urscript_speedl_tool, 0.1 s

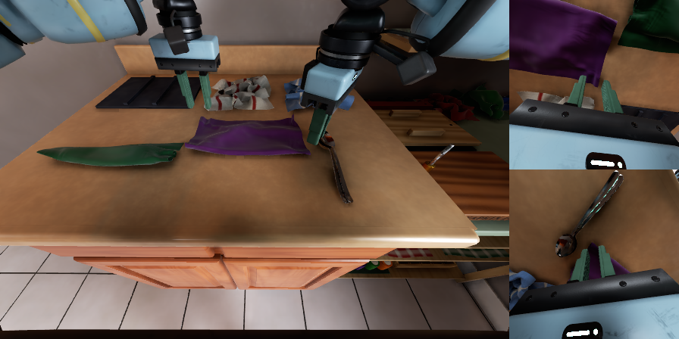R 118 196 264, 0 100 0, -59 0 -81, 18. L -128 191 376, -3 100 0, -100 -3 4, 30. Base. Head 0 49. Camera 1159, 0 75 66, 100 0 0

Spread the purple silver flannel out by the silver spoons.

speedl(in_tool([-0.060, -0.046, -0.010, 0.00, 0.00, 0.65]), a=5) # right
rq_move(213) # right
speedl(in_tool([-0.013, 0.001, 0.009, 0.00, 0.00, 0.00]), a=5) # left
rq_move(186) # left
set_base([0.000, 0.000, 0.00])
set_head([0.00, 0.00])
